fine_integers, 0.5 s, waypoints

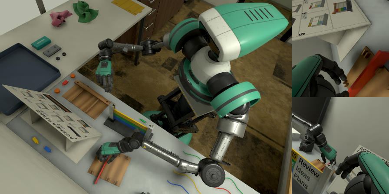R 466 -142 216, 0 54 -84, 46 75 48, 36, tips 15 22 125, 23 72 126, 6 72 125, -10 40 66, -21 39 59. L 586 163 68, 38 39 -84, -72 70 -1, 19, tips 15 -30 124, 24 -64 125, 7 -64 125, -10 -40 66, -22 -39 60. Base. Camera 613 360 990, -33 -43 -84, -91 39 16
46645,-14171,21608,-6898,-28150,-8226,3557,1541,2153,12475,2318,7222,12578,613,7198,12526,-951,4010,6588,-2144,3899,5919,58562,16262,6796,-10083,23893,2910,1901,1464,-2979,12408,2373,-6358,12540,676,-6402,12533,-1001,-4035,6591,-2166,-3875,5966,0,0,0

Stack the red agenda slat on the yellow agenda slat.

46621,-14157,21602,-6897,-28146,-8229,3581,1566,2136,12474,2316,7227,12576,611,7215,12532,-953,4017,6566,-2130,3898,5923,58588,16484,3273,-10050,23900,2931,1923,1466,-3033,12412,2372,-6363,12539,676,-6450,12532,-1004,-4040,6608,-2098,-3949,5879,8,8,1
